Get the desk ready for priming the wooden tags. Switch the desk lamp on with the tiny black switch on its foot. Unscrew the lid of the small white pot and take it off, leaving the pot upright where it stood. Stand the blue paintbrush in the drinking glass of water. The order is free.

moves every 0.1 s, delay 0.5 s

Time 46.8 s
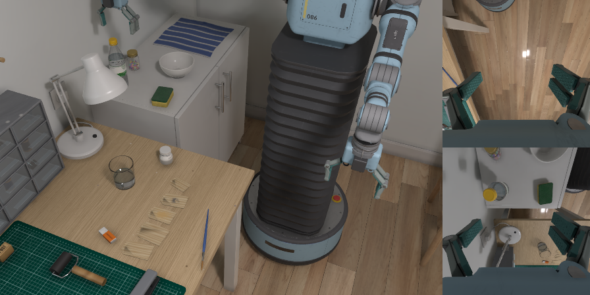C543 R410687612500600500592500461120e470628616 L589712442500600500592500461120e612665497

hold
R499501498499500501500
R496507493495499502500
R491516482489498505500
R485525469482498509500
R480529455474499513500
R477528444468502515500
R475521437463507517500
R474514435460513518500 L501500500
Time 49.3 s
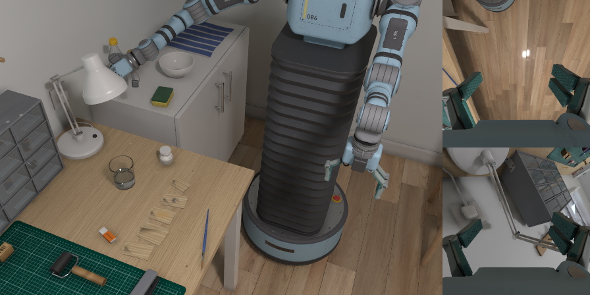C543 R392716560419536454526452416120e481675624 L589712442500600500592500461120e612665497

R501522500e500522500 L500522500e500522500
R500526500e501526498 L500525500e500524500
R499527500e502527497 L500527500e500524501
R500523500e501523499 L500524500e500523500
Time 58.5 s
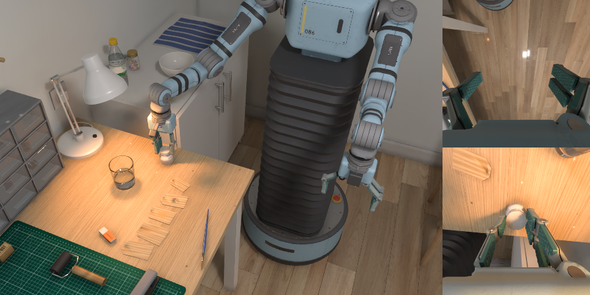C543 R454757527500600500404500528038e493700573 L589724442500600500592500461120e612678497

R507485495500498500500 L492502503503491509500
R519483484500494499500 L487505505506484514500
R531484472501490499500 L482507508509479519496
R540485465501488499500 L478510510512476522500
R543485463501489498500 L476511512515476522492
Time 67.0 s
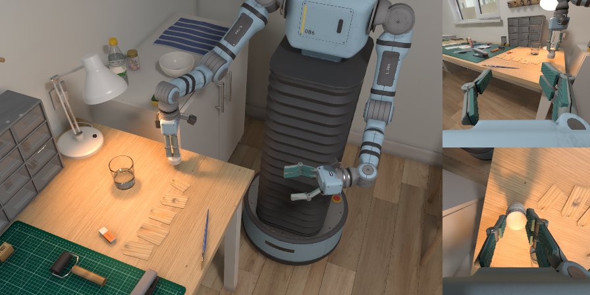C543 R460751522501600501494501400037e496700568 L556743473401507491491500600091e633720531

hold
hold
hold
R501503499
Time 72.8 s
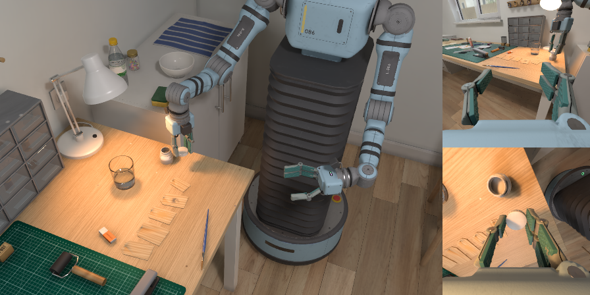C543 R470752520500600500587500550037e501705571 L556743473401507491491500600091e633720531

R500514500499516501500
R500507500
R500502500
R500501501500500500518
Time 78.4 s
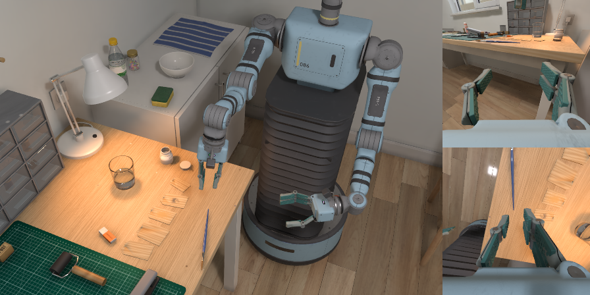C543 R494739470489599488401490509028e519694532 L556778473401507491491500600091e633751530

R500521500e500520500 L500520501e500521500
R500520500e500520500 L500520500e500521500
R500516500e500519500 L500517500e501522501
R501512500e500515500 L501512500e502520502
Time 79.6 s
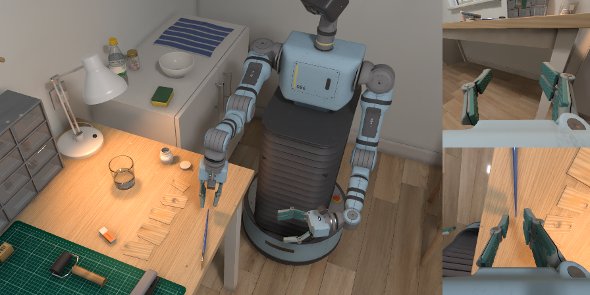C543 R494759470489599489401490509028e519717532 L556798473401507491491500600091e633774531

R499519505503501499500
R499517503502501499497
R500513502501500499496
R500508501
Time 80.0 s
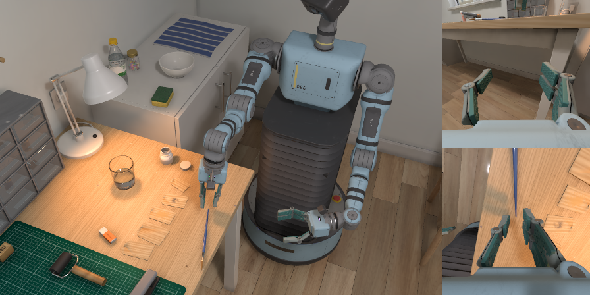C543 R493761471490599490401491509020e518717532 L556798473401507491491500600091e633774531

R500506500
hold
hold
hold
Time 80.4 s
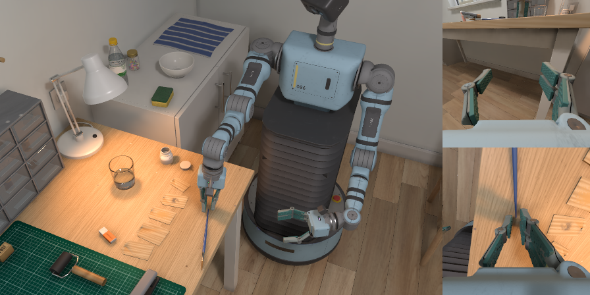C543 R493767472491599493401492509015e518717533 L556798473401507491491500600091e633774531

hold
R499507500500500501486
hold
R499507500
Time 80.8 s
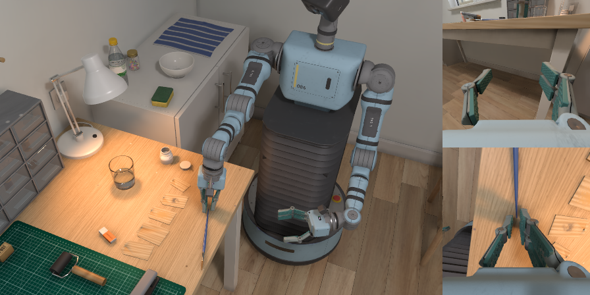C543 R493768472492599493401493509013e517717533 L557798473401507491491500600091e633774531

hold
R500505500501500500500
hold
hold
R499505500
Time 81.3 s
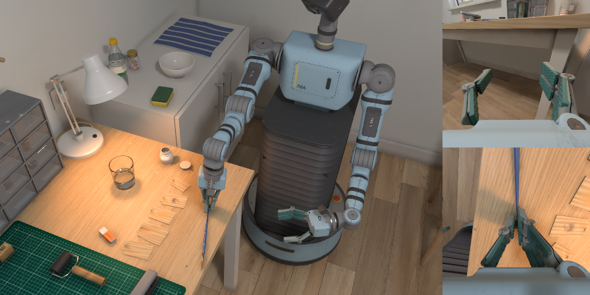C543 R493769472491599493401492509000e518718533 L557798473401507491491500600091e633774531

hold
hold
hold
R500504501
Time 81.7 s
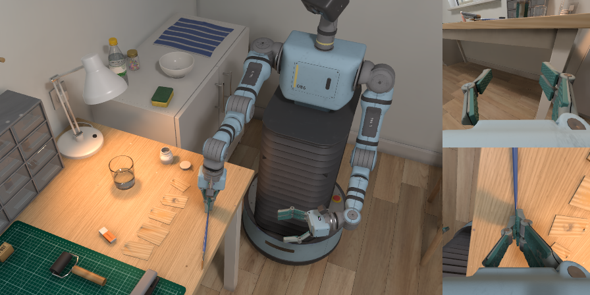C543 R493769472491599493401492509000e518718533 L556798473401507491491500600091e633774531

R500502501
R500500504
R500497507
R500496510
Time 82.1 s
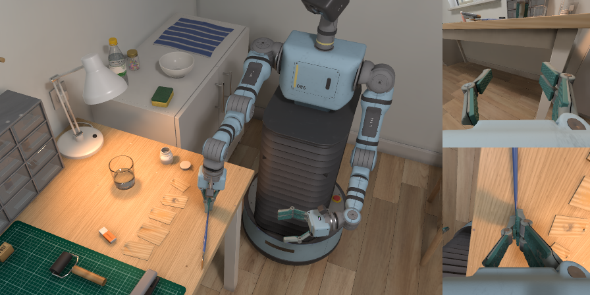C543 R493769472491599493401492509000e518718533 L556798473401507491491500600091e633774531

R501497512
R501498509
hold
hold
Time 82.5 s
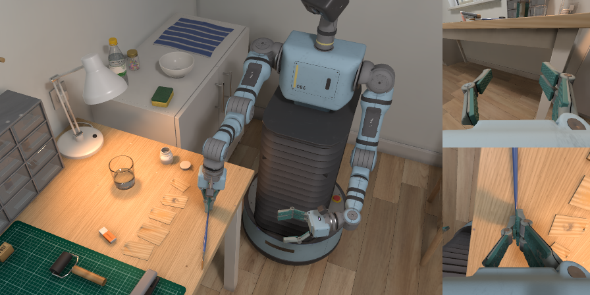C543 R493769473491599493401492509000e518720533 L556798473401507491491500600091e633774531

R500500500500500500500
R500498498499500501510
R500494495497499502500
R499491487495498504517
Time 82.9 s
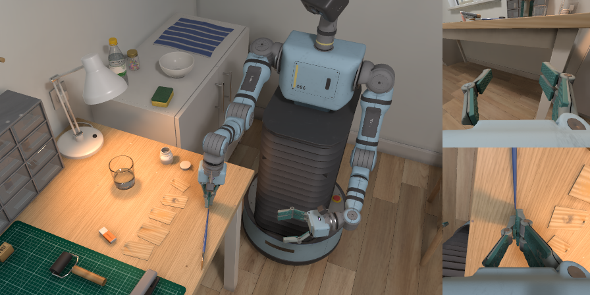C543 R493767477491599493401492509000e518728535 L556798473401507491491500600091e633774531

R499492476492498508500
R500493467489497510500
R500496462487497511500
R500499462487497511500
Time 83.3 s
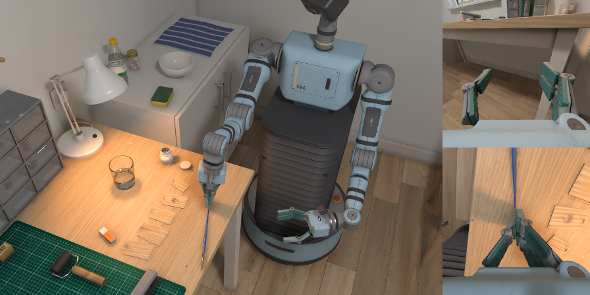C543 R493767477491599493401492509000e518728535 L556798473401507491491500600091e633774531

R500502465487497511500
R500505473490497508497
R500509485494499504500
R500509494
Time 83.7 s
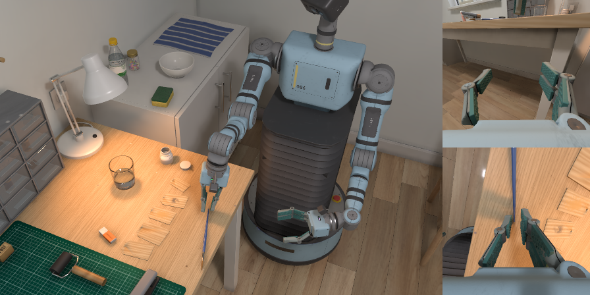C543 R493764468482597482402483507017e521725533 L556798473401507491491500600091e633774531

R499507498
R499504499
hold
hold
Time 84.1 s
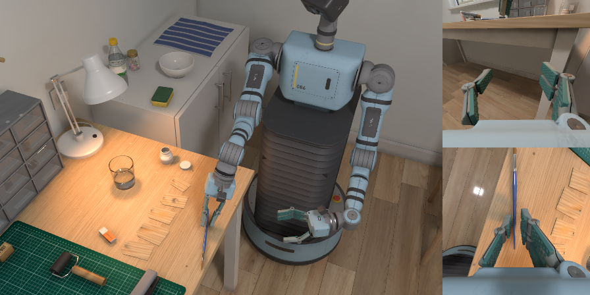C543 R493765454470589467405471507014e525721531 L556798473401507491491500600091e633774531

R499504500
hold
hold
R499504500501500500494
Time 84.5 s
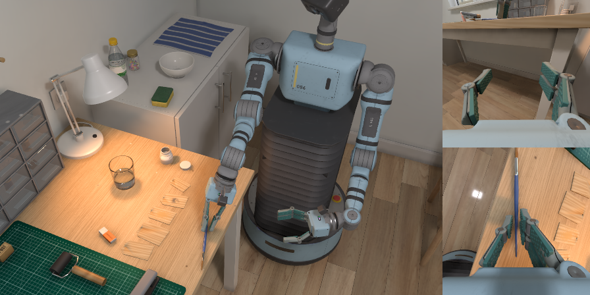C543 R493767452469588464405470508014e525721531 L556798473401507491491500600091e633774531

hold
R499504500
hold
hold
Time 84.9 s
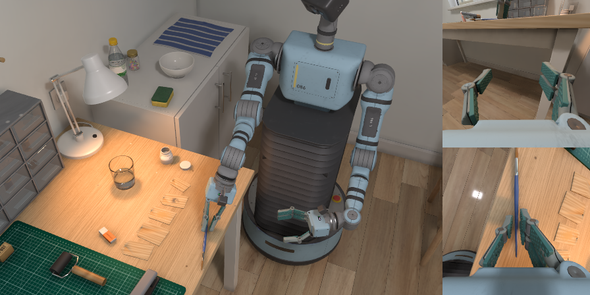C543 R493767452469588464405470508014e525722531 L556798473401507491491500600091e633774531

hold
R500502501
R500501503
R501501507
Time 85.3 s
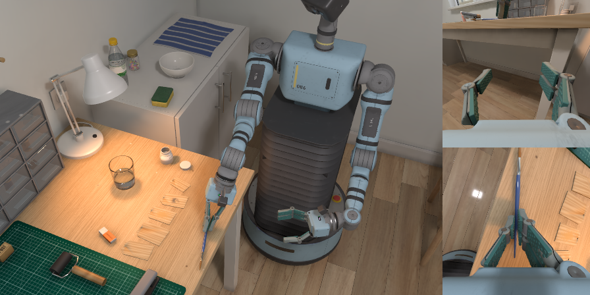C543 R493768452469588465405470507005e525721531 L556798473401507491491500600091e633774531

R501500511500500500500
R502500514
R501501514
R501501511
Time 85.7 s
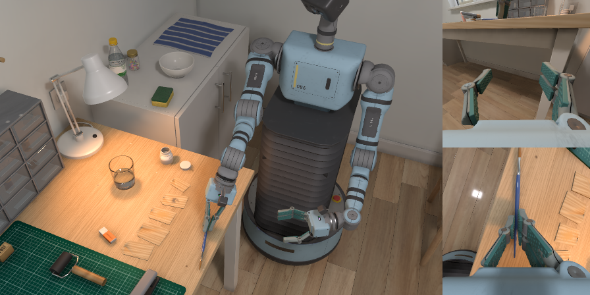C543 R493768452469588465405469507005e525721531 L556798473401507491491500600091e633774531

R501501508
hold
hold
hold
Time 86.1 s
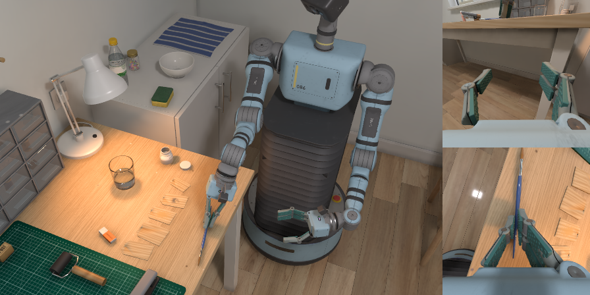C543 R494767456469588464405470507005e527731534 L556798473401507491491500600091e633774531

R500500504
R501500509
R502500516
R503500522
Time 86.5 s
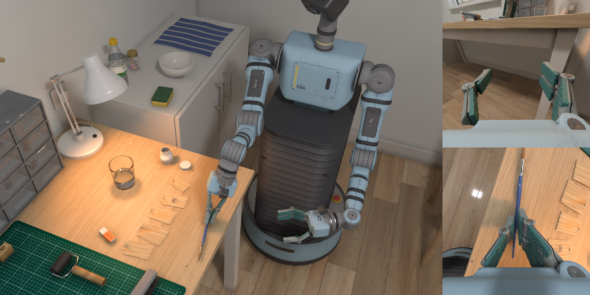C543 R494768460469588464405469507005e528736535 L556798473401507491491500600091e633774531

R504501526
R504501527
R504501527
R504501525
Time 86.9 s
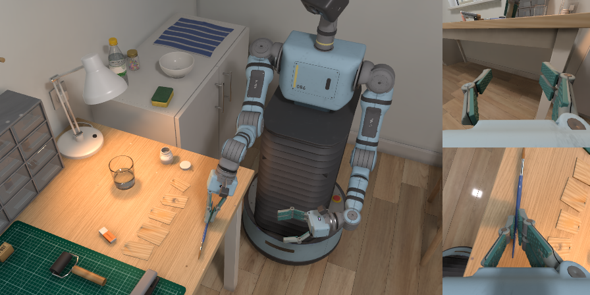C543 R494768461469588464405470507005e528738536 L556798473401507491491500600091e633774531

R503500519
R502500512501500500512
R501500506
R500500502
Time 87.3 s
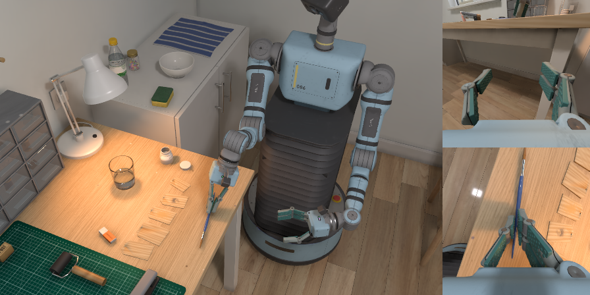C543 R496768472469588463405469507005e530748541 L556798473401507491491500600091e633774531

hold
hold
hold
R499502499503501497503
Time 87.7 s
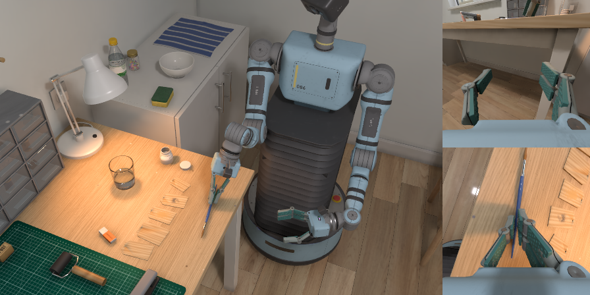C543 R497767480469588463405469507009e532754545 L556798473401507491491500600091e633774531

R498502498506502494505
R497503497511504489500
R496503496515506485500
R496503496517507483500
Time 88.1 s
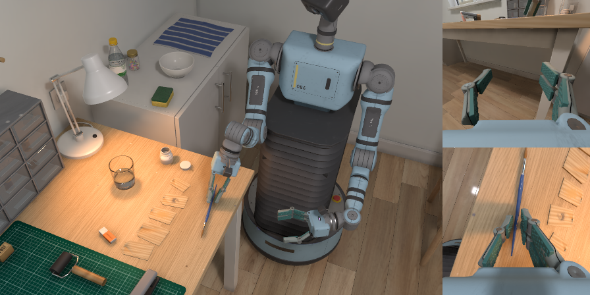C543 R497767480469588464405469507017e532754545 L556798473401507491491500600091e633774531

R496502496516507483497
R497502497512505487500
R499502499507503491500
R500501500503502496480
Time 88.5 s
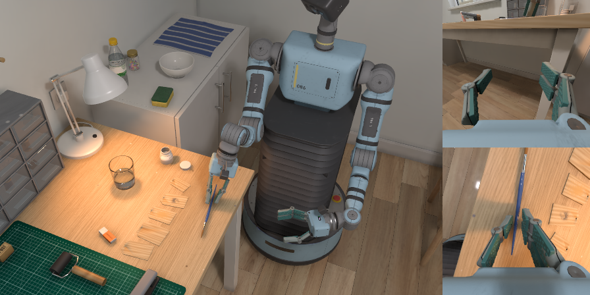C543 R497768480476593473403477508022e527748542 L556798473401507491491500600091e633774531

hold
R500501499499500500500
hold
hold
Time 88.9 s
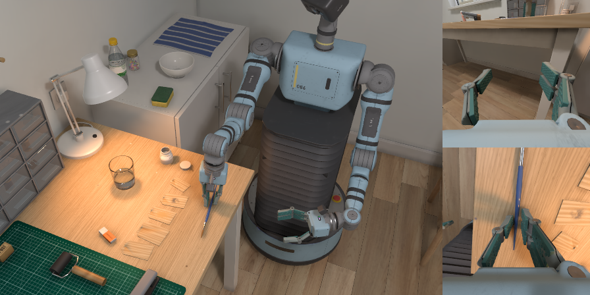C543 R495768478496600498401497514019e518726534 L556798473401507491491500600091e633774531

hold
hold
R499495499
R495488500500498502500
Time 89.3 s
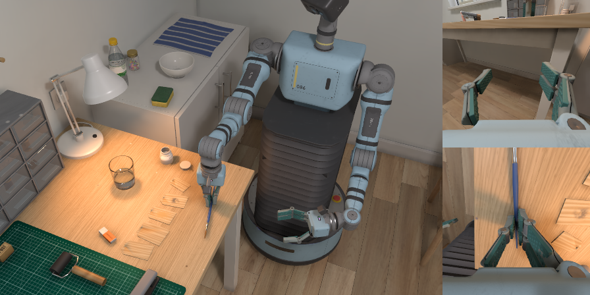C543 R495769479500600501401500515006e516721534 L556798473401507491491500600091e633774531

R478479505503493509500
R461473510506487517500
R452469514509485522500
R449466517511485525500
R451464520512487525500
